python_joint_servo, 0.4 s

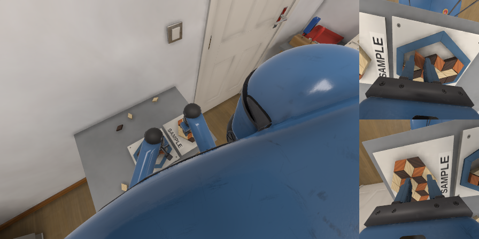R joints 11 -18 129 0 -111 -8, 306 -258 66, 0 0 -100, 4 100 0, 40. L joints -51 2 106 0 -108 48, 311 -65 43, 0 0 -100, 5 100 0, 26. Torso joints 702. Base. Camera 83 -36 809, 38 -26 -89, -57 -82 0
right.servo_j([0.185, -0.319, 2.255, -0.002, -1.939, -0.142])
right.gripper.move(0.040)
left.servo_j([-0.882, 0.036, 1.844, 0.001, -1.879, 0.835])
left.gripper.move(0.026)
torso.move(0.702)
base.move(0.000, 0.000, 0.000)

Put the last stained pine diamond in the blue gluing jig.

left.servo_j([-0.879, 0.034, 1.834, 0.000, -1.867, 0.832])
left.gripper.move(0.022)
